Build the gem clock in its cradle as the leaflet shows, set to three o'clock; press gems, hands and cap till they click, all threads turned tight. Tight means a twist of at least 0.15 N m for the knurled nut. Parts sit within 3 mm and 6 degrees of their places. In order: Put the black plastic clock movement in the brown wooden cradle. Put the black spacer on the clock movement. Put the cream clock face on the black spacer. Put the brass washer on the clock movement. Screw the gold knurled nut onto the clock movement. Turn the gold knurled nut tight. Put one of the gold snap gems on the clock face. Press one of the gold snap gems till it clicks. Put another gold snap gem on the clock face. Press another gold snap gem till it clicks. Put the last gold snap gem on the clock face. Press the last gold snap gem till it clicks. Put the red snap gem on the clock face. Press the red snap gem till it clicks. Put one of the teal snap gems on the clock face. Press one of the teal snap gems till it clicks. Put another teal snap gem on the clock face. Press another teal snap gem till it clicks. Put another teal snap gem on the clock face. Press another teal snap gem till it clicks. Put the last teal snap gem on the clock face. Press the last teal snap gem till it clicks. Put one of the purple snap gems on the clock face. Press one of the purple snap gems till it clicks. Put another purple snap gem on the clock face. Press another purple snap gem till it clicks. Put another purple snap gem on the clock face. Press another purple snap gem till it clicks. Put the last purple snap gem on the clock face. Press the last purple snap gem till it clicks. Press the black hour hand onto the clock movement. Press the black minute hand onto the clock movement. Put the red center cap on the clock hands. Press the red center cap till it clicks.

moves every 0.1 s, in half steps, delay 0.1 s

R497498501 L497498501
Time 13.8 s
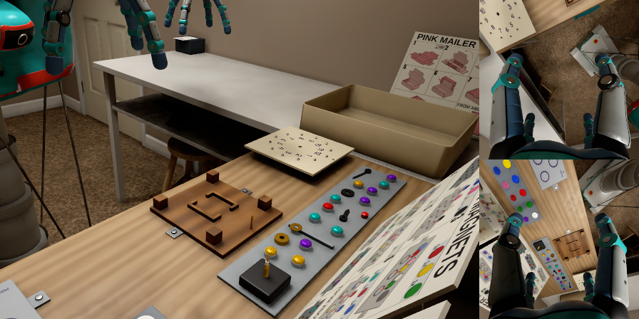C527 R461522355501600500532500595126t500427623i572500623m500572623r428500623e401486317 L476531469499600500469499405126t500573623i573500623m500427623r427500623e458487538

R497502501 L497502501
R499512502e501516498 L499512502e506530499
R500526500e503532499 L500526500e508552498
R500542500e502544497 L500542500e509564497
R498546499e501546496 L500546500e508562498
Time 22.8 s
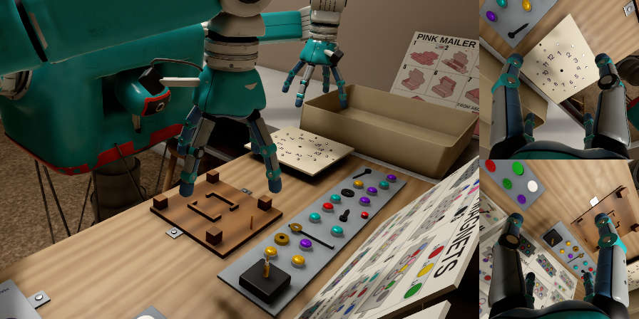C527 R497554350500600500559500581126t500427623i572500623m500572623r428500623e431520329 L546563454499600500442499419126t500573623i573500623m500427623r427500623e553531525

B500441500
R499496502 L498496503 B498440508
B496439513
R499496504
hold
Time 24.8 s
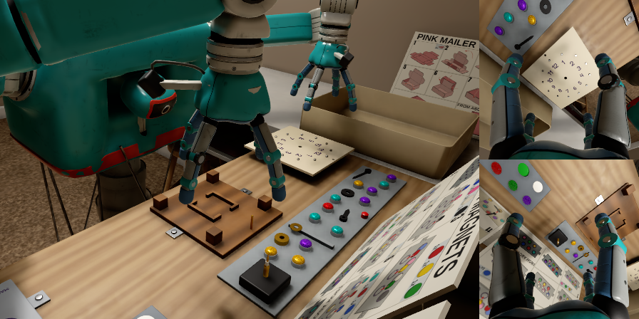C527 R498554347501600500560500580126t500427623i572500623m500572623r428500623e431520326 L549563450499600500441499420126t500573623i573500623m500427623r427500623e559531518

hold
hold
hold
hold
hold
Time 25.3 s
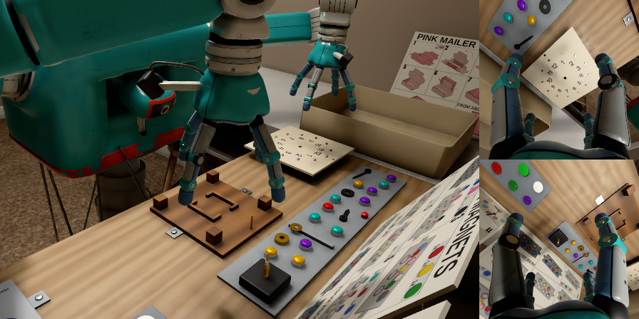C527 R498554347501600500560500580126t500427623i572500623m500572623r428500623e431520326 L549563450499600500441499420126t500573623i573500623m500427623r427500623e559531518

R503506502500490500500t500507500i493500500m500493500r507500500e502498501 L502506490500498500500t500492500i492500500m500508500r508500500e503494492 B500500500
R510516502500478500500t500512500i488500500m500488500r512500500e502492504 L507516476500496500500t500488500i488500500m500512500r512500500e504488483
R524532504500460500500t500511500i489500500m500489500r511500500 L517532454500492500500t500489500i489500500m500511500r511500500e501486467
R533548506500444500500t500509499i490500499m500490499r510500499 L524546437500488500500t500491499i489500499m500511499r511500499e504500452
R538560505500434500500t500506500i490500500m500489500r510500500 L528554424498486499500t500494500i489500500m500511500r511500500
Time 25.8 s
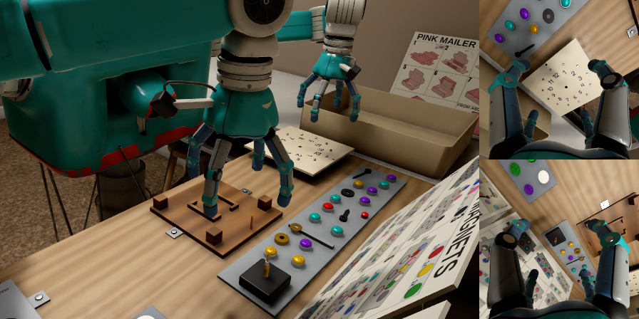C527 R503562348500600500535500594106t500440623i560500624m500560624r440500624e435522328 L553570441499600500446500416106t500560623i560500623m500440623r440500623e559530511

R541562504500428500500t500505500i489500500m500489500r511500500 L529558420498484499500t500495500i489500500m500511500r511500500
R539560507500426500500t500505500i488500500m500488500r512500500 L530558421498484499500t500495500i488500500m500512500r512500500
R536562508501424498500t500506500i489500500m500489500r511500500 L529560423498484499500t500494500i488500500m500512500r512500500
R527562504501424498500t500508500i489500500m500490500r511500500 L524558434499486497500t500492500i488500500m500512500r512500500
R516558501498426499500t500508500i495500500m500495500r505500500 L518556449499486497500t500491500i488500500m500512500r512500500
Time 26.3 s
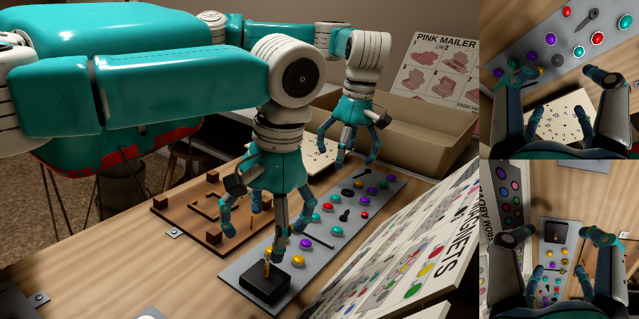C527 R514580349500600500467499594081t500449623i544500623m500544623r456500623e444532331 L561587420500600500458500409080t500551623i543500623m500457623r457500623e559539492

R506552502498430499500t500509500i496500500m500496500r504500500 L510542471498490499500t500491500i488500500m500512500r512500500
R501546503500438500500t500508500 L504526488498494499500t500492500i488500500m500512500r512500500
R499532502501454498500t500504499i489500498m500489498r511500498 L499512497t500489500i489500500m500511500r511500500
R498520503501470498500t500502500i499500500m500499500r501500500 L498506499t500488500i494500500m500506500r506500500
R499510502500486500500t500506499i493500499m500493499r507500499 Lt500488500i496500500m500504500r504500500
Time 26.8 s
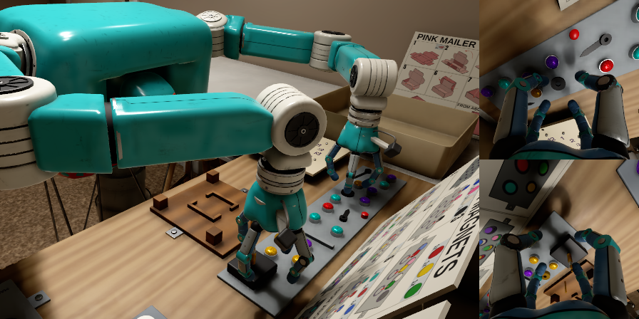C527 R515590349500600500427500568065t500459623i537500623m500537623r463500623e444538331 L562595415500600500463500407053t500538623i528500623m500472623r472500623e558542488

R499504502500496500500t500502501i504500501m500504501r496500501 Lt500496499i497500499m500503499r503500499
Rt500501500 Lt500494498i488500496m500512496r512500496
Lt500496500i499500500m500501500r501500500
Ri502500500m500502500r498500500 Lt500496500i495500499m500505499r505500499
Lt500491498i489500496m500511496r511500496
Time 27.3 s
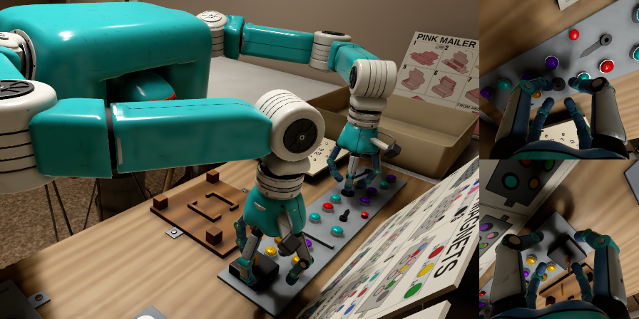C527 R515592349500600500424500565065t500461623i539500624m500539624r461500624e444539331 L562595415500600500463500407035t500527622i521500622m500479622r479500622e558543488

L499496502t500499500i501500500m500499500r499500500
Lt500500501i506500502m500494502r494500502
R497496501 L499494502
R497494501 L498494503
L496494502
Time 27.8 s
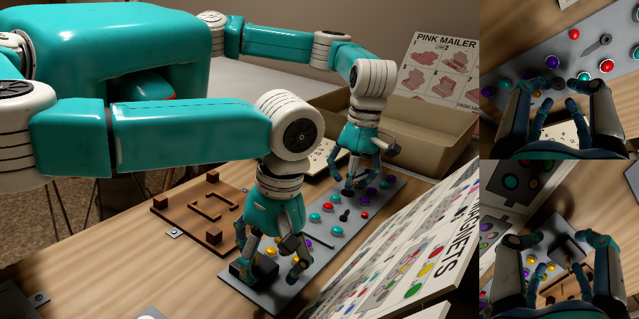C527 R515592349500600500424500565066t500461623i539500623m500540623r461500623e444539331 L562595416500600500463500407035t500525623i523500623m500477623r477500623e558542488

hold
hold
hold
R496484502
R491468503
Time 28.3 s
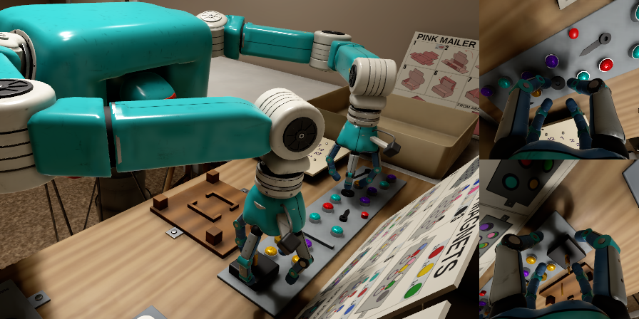C527 R515591349500600500424500565066t500461623i539500623m500540623r461500623e444539331 L562595416500600500463500407036t500525623i525500623m500475623r475500623e558542488

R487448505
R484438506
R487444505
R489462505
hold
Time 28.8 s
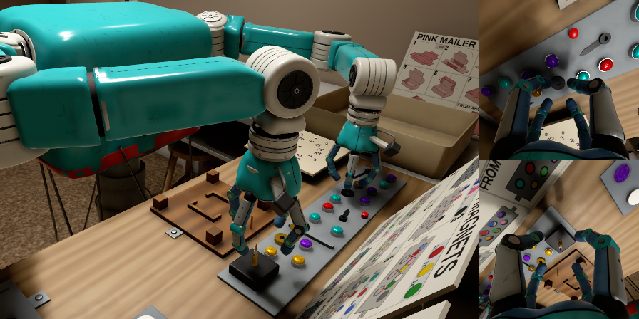C527 R511578350500600500424500565066t500461623i539500623m500540623r461500623e442533330 L562595416500600500463500407036t500525623i525500623m500475623r475500623e558542488

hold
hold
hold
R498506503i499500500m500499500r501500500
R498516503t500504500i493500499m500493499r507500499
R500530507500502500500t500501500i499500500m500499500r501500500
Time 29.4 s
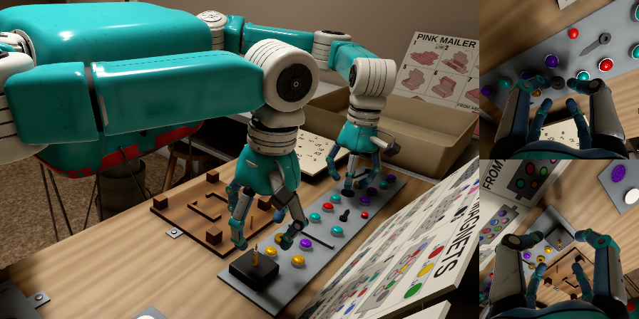C527 R511578350500600500424500565066t500461623i539500623m500540623r461500623e442532330 L562595416500600500463500407036t500525623i525500623m500475623r475500623e558542488

R500542510500504500500
R499548512m500502500
R500546510500504500500
R500534507
R498520506
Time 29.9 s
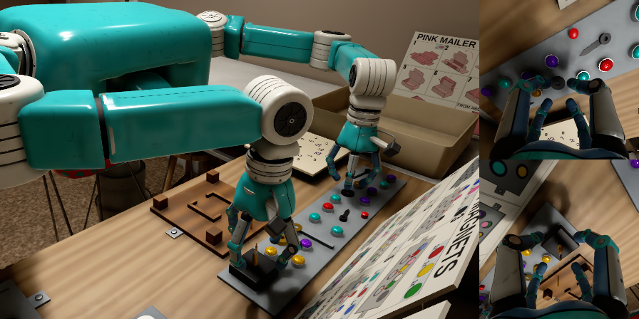C527 R511590352500600500426500568063t500462623i538500623m500538623r462500623e442538330 L562595416500600500463500407036t500525623i525500623m500475623r475500623e558542488

R499508504498500499500
hold
hold
hold
R498498499
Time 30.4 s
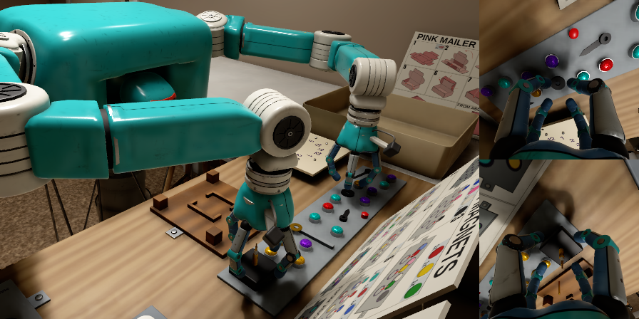C527 R512593353500600500427500568063t500462623i538500623m500538623r462500623e443539330 L562595416500600500463500407036t500525623i525500623m500475623r475500623e558542488

R498502499
R498506499
R499506502
R499506502
R499506502
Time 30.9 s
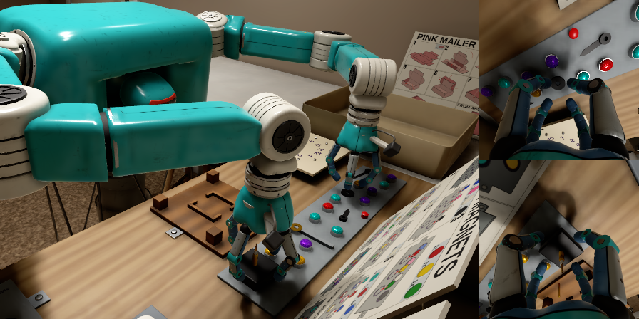C527 R512594353500600500427500568063t500462623i538500623m500538623r462500623e443540330 L562595416500600500463500407036t500525623i525500623m500475623r475500623e558542488

R497508501
R497508501
hold
R500500500
hold
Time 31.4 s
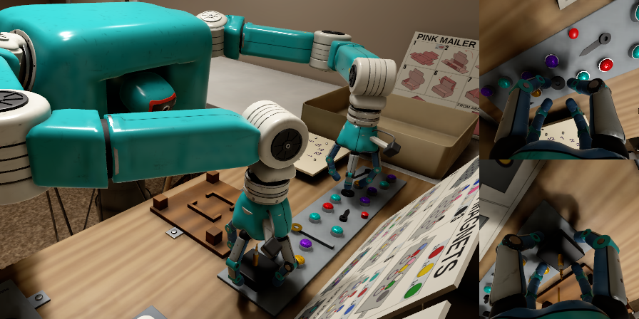C527 R511597353500600500427500568063t500462623i538500623m500539623r462500623e443541330 L562595416500600500463500407036t500525623i525500623m500475623r475500623e558542488

hold
hold
R499498502t500505500i495500500m500495500r505500500
hold
Rt500505500i495500500m500501500r505500500
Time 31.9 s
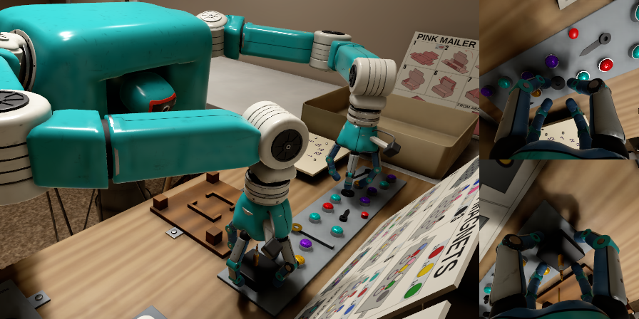C527 R512597353500600500427500568060t500464623i536500623m500537623r464500623e443542330 L562595416500600500463500407036t500525623i525500623m500475623r475500623e558542488

Rt500505500i495500500m500502500r505500500
Rt500501500i499500500m500499500r502500500
Rt500503499i493500498m500491499r507500498
Rt500507498i486500496m500485497r514500496
Rt500511496i482500494m500482495r518500494
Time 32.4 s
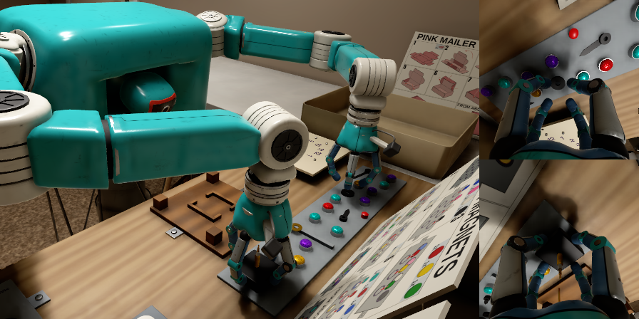C527 R512597353500600500427500568054t500468623i533500623m500535623r466500623e443542330 L562595416500600500463500407036t500525623i525500623m500475623r475500623e558542488

Rm500484495
Rt500510497
R499490502
R498480503
R494466513
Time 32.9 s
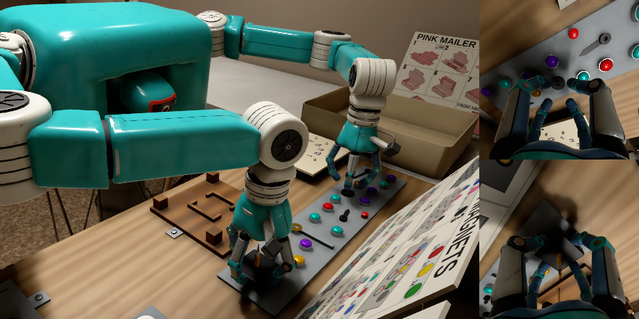C527 R512597353500600500427500568051t500469622i532500623m500533623r468500623e443541330 L562595416500600500463500407036t500525623i525500623m500475623r475500623e558542488

R485454529
R474450555
R466450577502498501500
R461452588502498501500
R459454591
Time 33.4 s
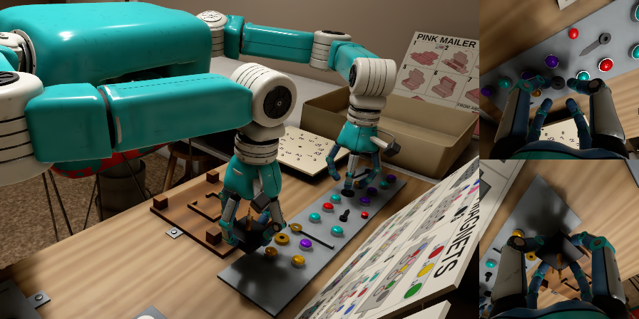C527 R506585366500600500426500567051t500469622i532500623m500533623r468500623e443534331 L562595416500600500463500407036t500525623i525500623m500475623r475500623e558542488

R457460594500498500500
R457468594
R460486586502498501500
R466506574
R477530550502498501500
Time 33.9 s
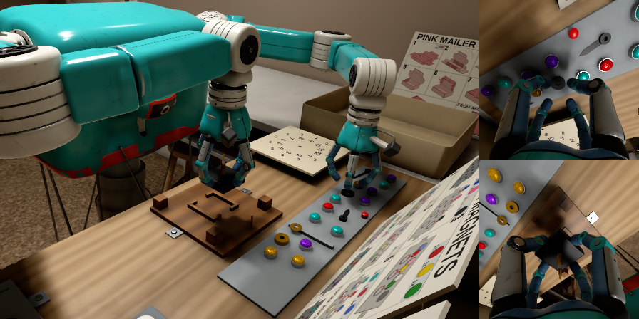C527 R496578388500600500425500566051t500469622i532500623m500533623r468500623e448531334 L562595416500600500463500407036t500525623i525500623m500475623r475500623e558542488

R486546527e510520507
R492542512
R498528503
R499514502
R499504502500498500500
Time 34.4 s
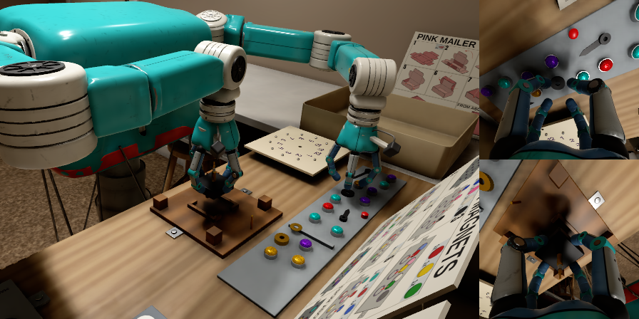C527 R493587396500600500425500566051t500469622i532500623m500533623r468500623e451535337 L562595416500600500463500407036t500525623i525500623m500475623r475500623e558542488

hold
hold
Ri483499494r517499494
Ri483499494r517499494
Ri483499495r517499495
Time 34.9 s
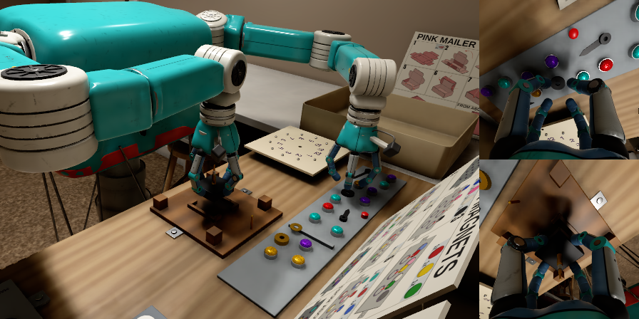C527 R493588396500600500424499565051t500469622i532500623m500533623r468500623e451536337 L562595416500600500463500407036t500525623i525500623m500475623r475500623e558542488

Ri484499495r516499495
Ri484498495r516498495
Ri483498495r516498495
Ri483498495r516498495
R499500497i483498495r516498495
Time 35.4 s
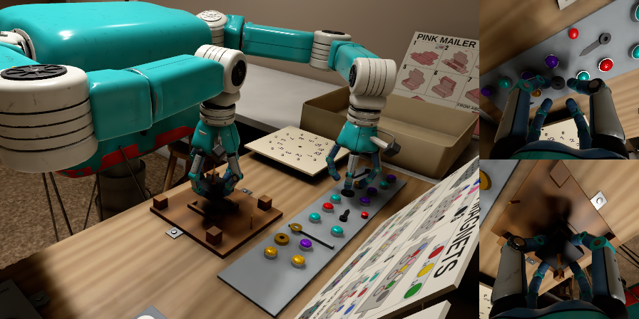C527 R493588396500600500424499565051t500469622i532500623m500533623r468500623e451536337 L562595416500600500463500407036t500525623i525500623m500475623r475500623e558542488

R499504494498502499500i483498495r516498495
R499506497i483498495m500484495r516498495
R500508500i483498495r516498495
R499508502i483498495r516498495
R497508501i483498495r516498495
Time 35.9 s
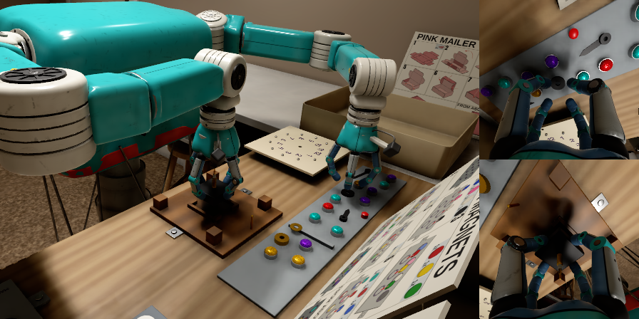C527 R493590395500600500425500566051t500469622i532500623m500533623r468500623e450537336 L562595416500600500463500407036t500525623i525500623m500475623r475500623e558542488

R497508501i483498495r516498495
R499508502i483498495r516498495
R499508502i483498495r516498495
R499508502i483498495r516498495
R499508502i483498495r516498495
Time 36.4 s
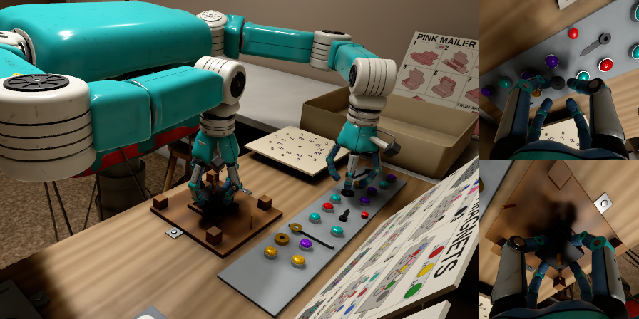C527 R493593395500600500425500566051t500469622i532500623m500533623r468500623e450538336 L562595416500600500463500407036t500525623i525500623m500475623r475500623e558542488

R499506502i483498495r516498495
R500506500i483498494r516498495
R498508499i483497494r516497495
R497508501i483497495r516497495
R499508502i484497495r516497495
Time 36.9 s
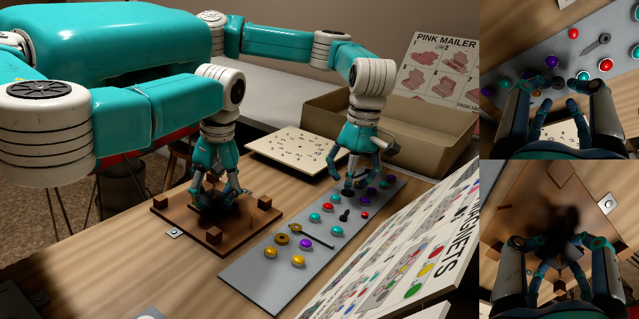C527 R493596395500600500425500566051t500469622i532500623m500533623r468500623e450540336 L562595416500600500463500407036t500525623i525500623m500475623r475500623e558542488

R499498502i484497495r516497495
Ri483497495r516497495
Ri483497494r516497495
Ri483497495r516497495
Ri483497494r516497495
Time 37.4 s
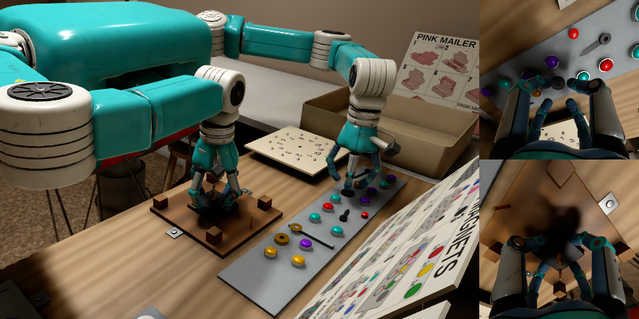C527 R493596395500600500425500566051t500469622i532500623m500533623r468500623e451540336 L562595416500600500463500407036t500525623i525500623m500475623r475500623e558542488

Ri483497494r516497495
Ri483497494r516497495
Ri483497495r516497495 L499500502
Ri483497495r516497495 L501504503
Ri483497495r516497495 L502508501
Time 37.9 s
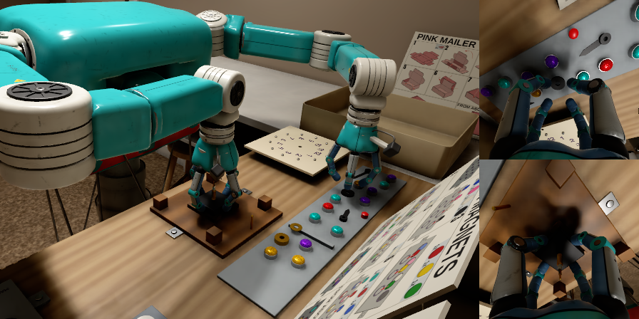C527 R493596395500600500425500566051t500469622i532500623m500533623r468500623e450540336 L562595416500600500463500407036t500525623i525500623m500475623r475500623e558542488

Ri484497495r516497495 L502508501
Ri483497494r516497495 L499508502
Ri483497494r516497495 L501508503
Ri483497494r516497495 L500508500
Ri483497495r516497495 L500508500
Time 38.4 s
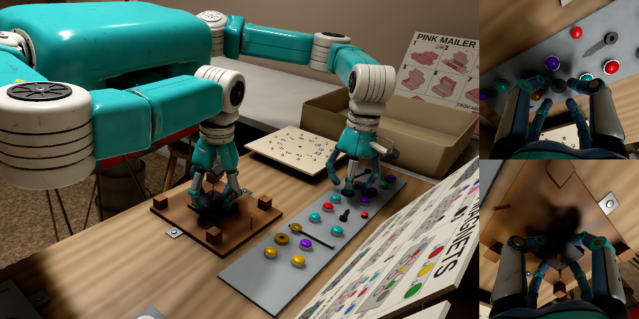C527 R493596395500600500425500566051t500469622i532500623m500533623r468500623e450540336 L562598416500600500463500407036t500525623i525500623m500475623r475500623e558544488

Ri483497495r516497495 L499508502
Ri483497495r516497495 L499508502
Ri483497495r516497495 L500508500
Ri483497494r516497495 L500508500
Ri483497494r516497495 L499508502
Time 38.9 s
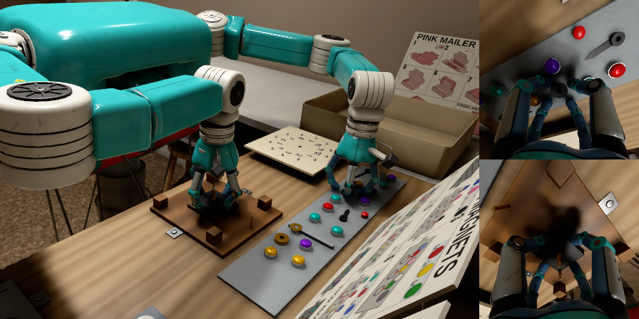C527 R493596395500600500425500566051t500469622i532500623m500533623r468500623e450540336 L563601416500600500463500407036t500525623i525500623m500475623r475500623e558545488

Ri483497494r516497495 L499496502
Ri483497495r516497495
Ri484497495r516497495
Ri484497495r516497495
Ri483497495m501485495r516496495
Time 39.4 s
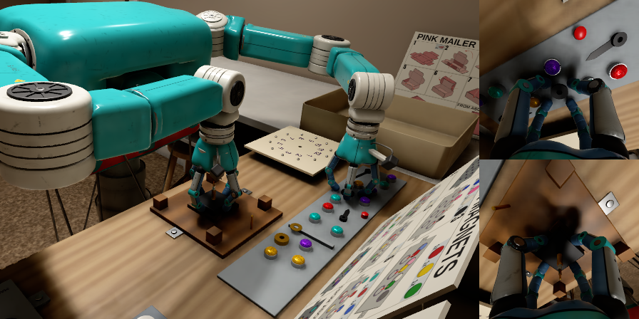C527 R493596395500600500425500566051t500469622i532500623m500533623r468500623e450540336 L563601416500600500463500407037t500525623i525500623m500475623r475500623e557545488

Ri483496495r516496495
Ri483496495r516496495 L497498501t500496500i496500500m500504500r504500500
Ri483496495r516496496 L497500501t500488500i488500500m500512500r512500500
Rt500510497i483496495r516496496 Lt500488500i487500500m500513500r513500500
Ri483496494r516496495 L500502500t500497499i495500498m500505498r506500498
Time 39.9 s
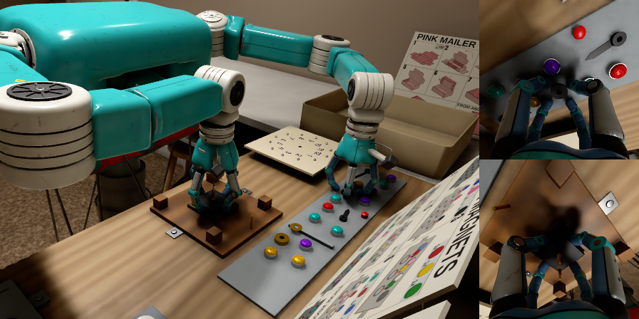C527 R493596395500600500425500566051t500469622i532500623m500533622r468500623e450540336 L562601416500600500463500407030t500521623i522500624m500478624r477500624e557545488

Ri483496495r516496495 L502504501t500495497i491500495m500509495r512500495
Ri483496495r516496495 Lm500509495r508500496
Ri483496495r516496495 Li493500497r507500497
Ri483496495r516496495 Li494500497r508500496
Ri483496494r516496495 Lt500497499i492500497m500508497r509500496
